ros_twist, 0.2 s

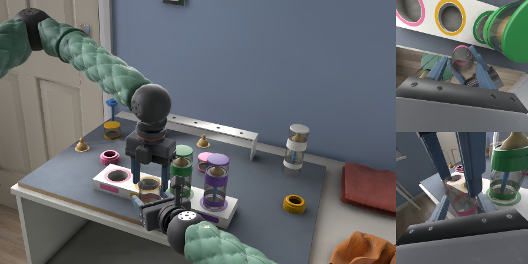R 573 -1 74, 27 94 -22, 96 -27 0, 63. L 574 -1 119, 0 0 -100, 41 -91 0, 66. Base. Camera 64 -633 675, 65 61 -45, 71 -70 6

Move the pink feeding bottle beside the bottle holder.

right_twist: {linear: {x: -0.003, y: 0.002, z: -0.002}, angular: {x: 0.01, y: 0.01, z: 0.00}}
right_gripper: {position: 0.049}
left_twist: {linear: {x: 0.000, y: 0.000, z: 0.000}, angular: {x: 0.00, y: 0.00, z: 0.00}}
left_gripper: {position: 0.066}
cmd_vel: {linear: {x: 0.000, y: 0.000}, angular: {z: 0.00}}
